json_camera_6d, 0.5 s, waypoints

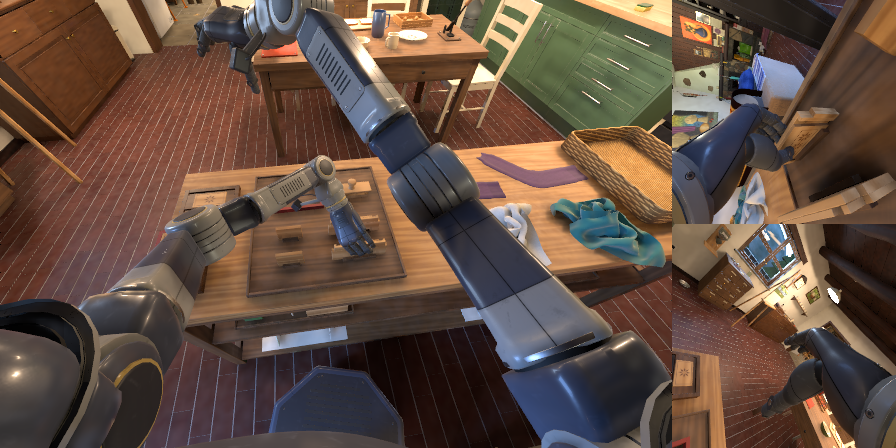R -214 -312 504, -33 15 93, -81 -54 -20, 96, tips 15 -12 123, 21 106 124, 4 106 125, -13 107 122, -28 104 102. L 67 59 712, 52 45 72, -13 -79 59, 8, tips 16 -38 123, 22 -61 124, 4 -61 123, -12 -70 122, -27 -73 109. Base. Camera 672, 0 -60 -80
{"right": {"position": [-0.214, -0.312, 0.504], "rotation": [-0.477, 0.827, -0.299, -0.815, -0.543, -0.204], "gripper": 0.096, "thumb": [0.015, -0.012, 0.123], "index": [0.021, 0.106, 0.124], "middle": [0.004, 0.106, 0.125], "ring": [-0.013, 0.107, 0.122], "little": [-0.028, 0.104, 0.102]}, "left": {"position": [0.067, 0.059, 0.712], "rotation": [-0.841, 0.408, 0.355, -0.135, -0.794, 0.593], "gripper": 0.008, "thumb": [0.016, -0.038, 0.123], "index": [0.022, -0.061, 0.124], "middle": [0.004, -0.061, 0.123], "ring": [-0.012, -0.070, 0.122], "little": [-0.027, -0.073, 0.109]}, "base": [0.000, 0.000, 0.000]}

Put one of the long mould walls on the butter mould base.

{"right": {"position": [-0.215, -0.312, 0.504], "rotation": [-0.476, 0.827, -0.299, -0.815, -0.543, -0.204], "gripper": 0.096, "thumb": [0.015, -0.012, 0.123], "index": [0.021, 0.106, 0.124], "middle": [0.004, 0.106, 0.125], "ring": [-0.013, 0.107, 0.122], "little": [-0.028, 0.104, 0.102]}, "left": {"position": [0.066, 0.054, 0.706], "rotation": [-0.838, 0.415, 0.354, -0.144, -0.795, 0.589], "gripper": 0.000, "thumb": [0.018, -0.056, 0.117], "index": [0.021, -0.053, 0.121], "middle": [0.004, -0.053, 0.119], "ring": [-0.012, -0.071, 0.122], "little": [-0.027, -0.073, 0.109]}, "base": [0.000, 0.000, 0.000]}
